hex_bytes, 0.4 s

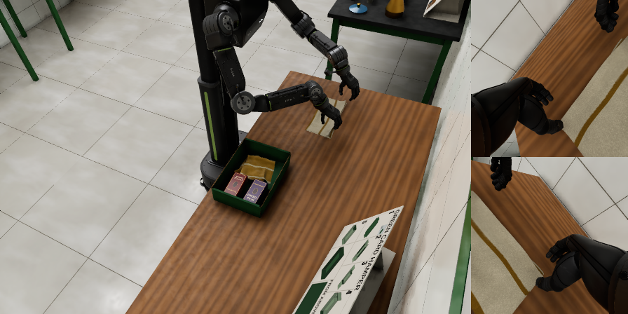R 334 1209 1232, -6 100 2, 96 6 -27, 40, tips 12 13 104, 17 66 105, 3 65 106, -11 65 102, -23 67 92. L 440 1210 1409, -5 100 4, -75 -7 66, 39, tips 13 -13 104, 18 -65 105, 3 -65 106, -11 -66 102, -23 -67 92. Base. Camera 2075, -5 75 66, 100 7 0

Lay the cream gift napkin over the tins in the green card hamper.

8C47447D77CE7EA4C783A80080080080080080080080080080080080080080080088D7D57CA83D7E7B2082B800800800800800800800800800800800800800800800800800800
